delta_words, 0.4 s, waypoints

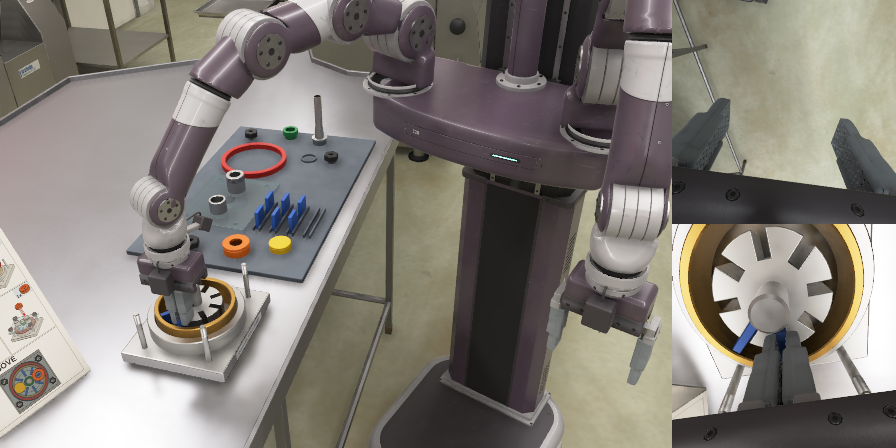R -282 744 836, 0 100 0, 96 0 -29, 7. L 313 637 618, 0 100 0, 80 0 -60, 94. Base. Camera 1630, -2 56 83, 100 3 0

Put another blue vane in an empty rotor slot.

R right 0 tipaway 0 open 15 L right 0 tipaway 0 B500500500
